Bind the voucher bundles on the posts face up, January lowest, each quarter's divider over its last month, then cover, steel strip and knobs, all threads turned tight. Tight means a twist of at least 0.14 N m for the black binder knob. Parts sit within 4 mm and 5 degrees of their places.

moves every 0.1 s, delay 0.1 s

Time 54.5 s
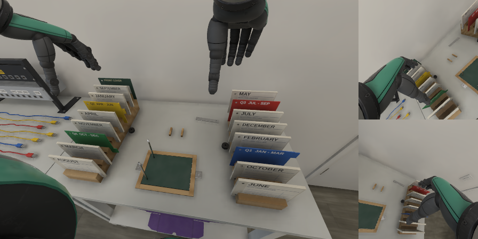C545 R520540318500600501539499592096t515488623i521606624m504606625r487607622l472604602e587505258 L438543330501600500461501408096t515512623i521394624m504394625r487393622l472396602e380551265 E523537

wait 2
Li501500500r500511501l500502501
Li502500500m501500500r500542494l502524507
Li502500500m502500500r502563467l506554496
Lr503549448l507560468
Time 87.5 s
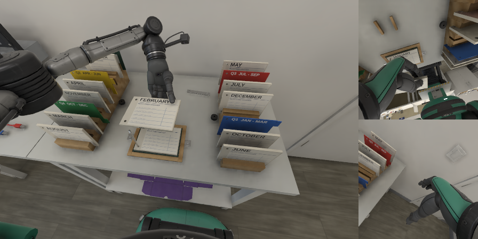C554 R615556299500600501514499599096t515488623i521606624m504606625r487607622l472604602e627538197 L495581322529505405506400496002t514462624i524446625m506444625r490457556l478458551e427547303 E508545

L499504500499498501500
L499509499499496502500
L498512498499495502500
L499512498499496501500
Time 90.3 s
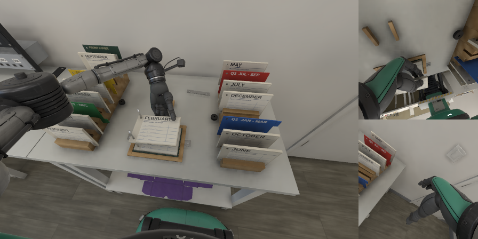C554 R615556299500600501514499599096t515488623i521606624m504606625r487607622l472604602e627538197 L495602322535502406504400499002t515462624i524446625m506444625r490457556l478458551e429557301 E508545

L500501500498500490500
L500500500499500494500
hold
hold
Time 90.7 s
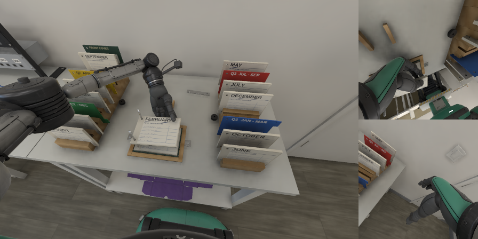C554 R615556299500600501514499599096t515488623i521606624m504606625r487607622l472604602e627538197 L495602322535496406491400501002t515463624i524446625m506445625r490457556l478458551e428559300 E508545

L500499499500500499500
L500499499500500498500
L500500499499500498500
L500500500499500498500
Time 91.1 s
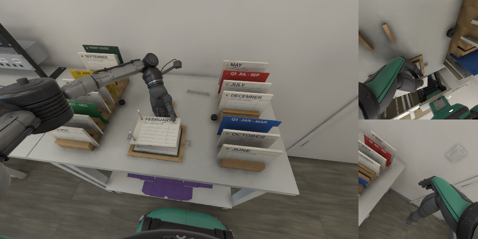C554 R615556299500600501514499599096t515488623i521606624m504606625r487607622l472604602e627538197 L495602322535496406490401501002t515463624i524446625m506445625r490457556l478458551e428559300 E508545

L500500500499500498500
L500500500500500497500m500506497
hold
hold
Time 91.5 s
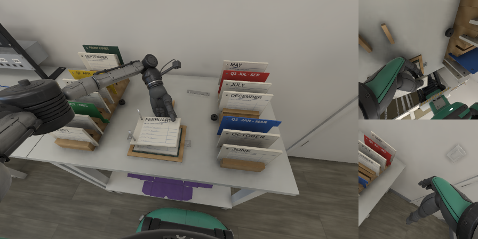C554 R615556299500600501514499599096t515488623i521606624m504606625r487607622l472604602e627538197 L495602322534494406486401501002t516463624i524446625m506446625r490457556l478458551e428560299 E508545

L500499499
L500499499499500498500
hold
L500500499499500497500
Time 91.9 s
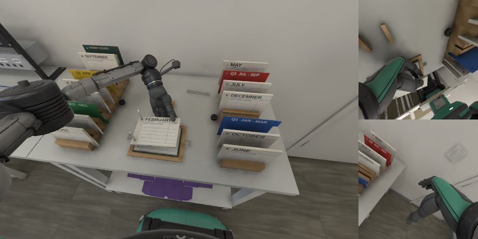C554 R615556299500600501514499599096t515488623i521606624m504606625r487607622l472604602e627538197 L495602322534493406484401502002t516463624i524446625m507446625r490457556l478458551e428560299 E508545

hold
L500500500500500498500m499505498
hold
L500500499500500499500
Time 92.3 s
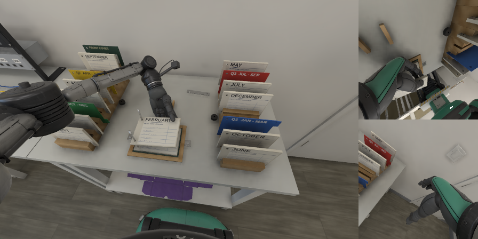C554 R615556299500600501514499599096t515488623i521606624m504606625r487607622l472604602e627538197 L494602322534491406482402502002t516463625i524446625m506446625r490457556l478458551e428561299 E508545

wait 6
L501499499t502484494
hold
hold
hold
L500500500
hold
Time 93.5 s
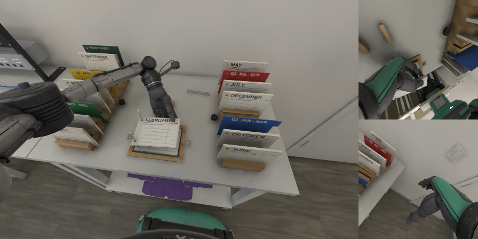C554 R615556299500600501514499599096t515488623i521606624m504606625r487607622l472604602e627538197 L495602322534491406481402502002t515463624i524446625m506445625r490457556l478458551e427561299 E508545

hold
hold
L499499500
hold
hold
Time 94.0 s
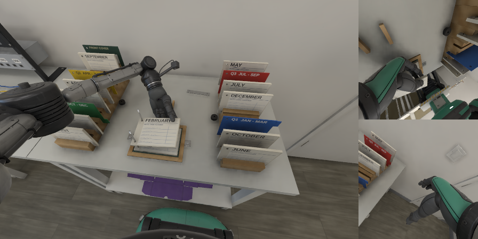C554 R615556299500600501514499599096t515488623i521606624m504606625r487607622l472604602e627538197 L494602322534491406481402502002t515463624i524446625m506445625r490457556l478458551e427561299 E508545

hold
Lt501492498i499503499m500502499
L501500501t501500500i500501500m500501500
Lt500501500i500499500m500499500
L501499502501500500500t500501500i500498500m500498500
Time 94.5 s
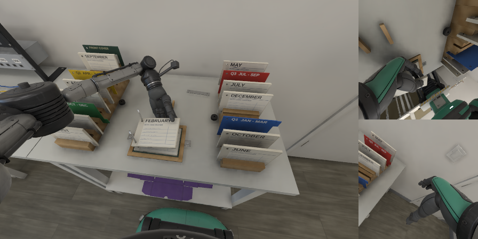C554 R615556299500600501514499599096t515488623i521606624m504606625r487607622l472604602e627538197 L494602322534491406481402502004t515464625i524445625m506445625r490457556l478458551e428561299 E508545

L501498508507500499500t500501500i500497500m500498500
L502496514514500498500t500502500i500497500m500497500
L501493516518500497500t500504500i500494500m500495500r500502504l500501503
L499488515519499497500m500495500
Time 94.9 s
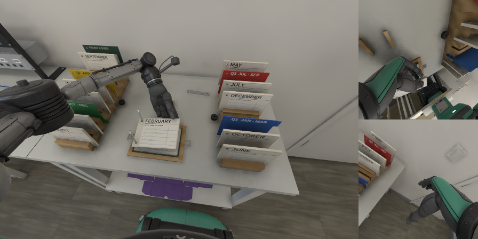C554 R615556299500600501514499599096t515488623i521606624m504606625r487607622l472604602e627538197 L495602325534500406480402493009t515466625i524442626m506441626r490457556l478458551e427559299 E508545

L494474510519498498500r500502507l501502506
L489461504519497500500l500501503e463475492
L486454500519497500500r500500504l500500503
R500499499 L484455498518497499500m500501500r500500502l500500502
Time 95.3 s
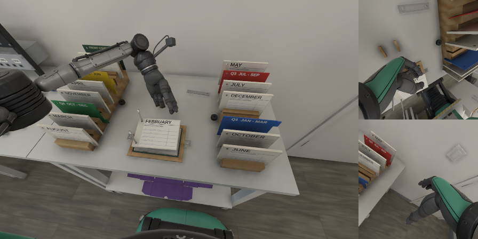C554 R615556299500600501514499599096t515488623i521606624m504606625r487607622l472604602e627538196 L493593329536525410478409466017t515469625i524437626m506437626r490460563l478460556e417552298 E508545

L480462497518497499500r500500502
L474471495518496499500
L468481492518496499500l500500501
L463488489518497499500r500500501
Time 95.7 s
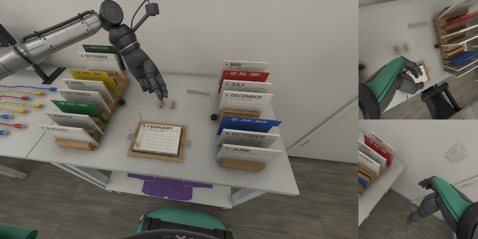C554 R615556299500600501514499599096t515488623i521606624m504606625r487607622l472604602e626538197 L485578329541548422480421441017t515469625i524437626m506437626r490459565l478460558e401544290 E508545

L460493487518498499500
L459495486518497499500l501501501
L459496486518497499500
L459496486518497500500
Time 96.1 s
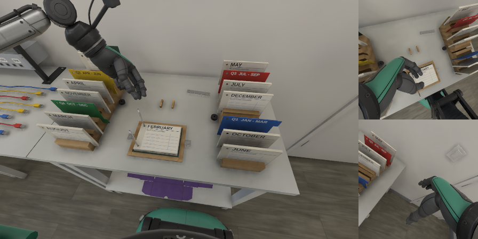C554 R615556299500600501514499599096t515488623i521606624m504606625r487607622l472604602e627538197 L469575324545566440483440422017t515469625i524437626m506438625r490460566l478461559e385540272 E508545

L459496486519497500500
L458497486519497499500
L459498486518497499500
L460499487518497499500e496486434
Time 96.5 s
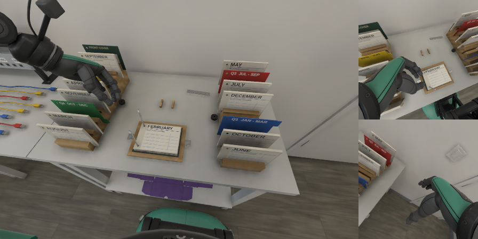C554 R615556299500600501514499599096t515488623i521606624m504606625r487607622l472604602e627538197 L452574319547580463487465407017t515469625i524437626m506438625r490460566l479461560e375533246 E508545

L462503490518496499500
L465507493518496499500
L468513496518497499500
L471517498519497499500
